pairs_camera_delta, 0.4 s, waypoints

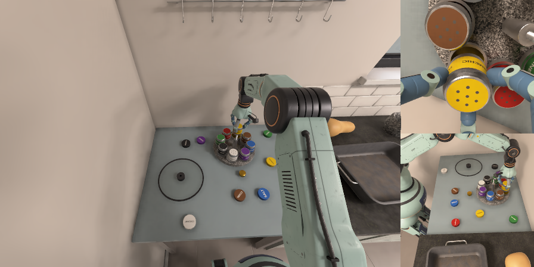R 208 -36 837, 1 67 74, -100 3 -1, 42, tips 0 -30 146, 25 16 145, -24 15 145. Base. Camera 692, 0 -68 -74

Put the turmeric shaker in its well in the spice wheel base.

position x=+0 y=+21 z=+24 grip=-15 thumb thumb_x=+0 thumb_y=+30 thumb_z=-15 index index_x=-32 index_y=-25 index_z=-23 middle middle_x=+32 middle_y=-23 middle_z=-22 | base forward=+0 left=+0 turn_left=+0.0
